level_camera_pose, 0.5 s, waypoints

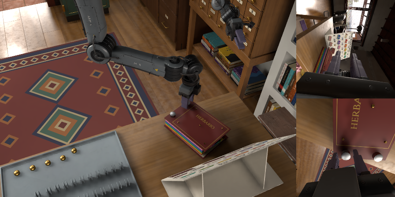R 155 1000 904, 0 100 0, -54 0 -84, 41. L 407 855 1124, 9 8 -99, -9 -99 -9, 29. Base. Camera 1081, -1 73 68, 100 2 0
R539750476500600500446500416041 L602714531509508401491401491029 B500500500

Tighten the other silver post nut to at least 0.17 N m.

R539750476500600500552500414041
